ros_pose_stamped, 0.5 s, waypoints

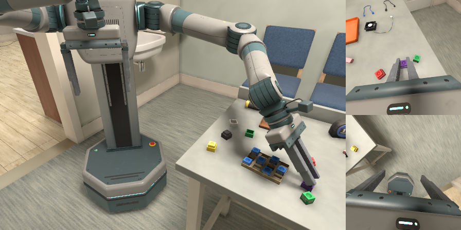R 602 29 228, 0 0 -100, 0 -100 0, 128. L 856 565 37, 55 39 -74, 58 -82 0, 21. Camera 1201 121 498, -83 15 -53, 18 98 0
right_pose: {position: {x: 0.6020, y: 0.0286, z: 0.2278}, orientation: {x: 1.000, y: 0.000, z: -0.001, w: 0.001}}
right_gripper: {position: 0.1280}
left_pose: {position: {x: 0.8562, y: 0.5648, z: 0.0370}, orientation: {x: -0.888, y: -0.283, z: -0.345, w: 0.110}}
left_gripper: {position: 0.0209}

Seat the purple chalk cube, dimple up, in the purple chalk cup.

right_pose: {position: {x: 0.6019, y: 0.0286, z: 0.2279}, orientation: {x: 1.000, y: 0.000, z: -0.001, w: 0.001}}
left_pose: {position: {x: 0.8562, y: 0.5651, z: 0.0346}, orientation: {x: -0.888, y: -0.283, z: -0.345, w: 0.110}}
left_gripper: {position: 0.0359}
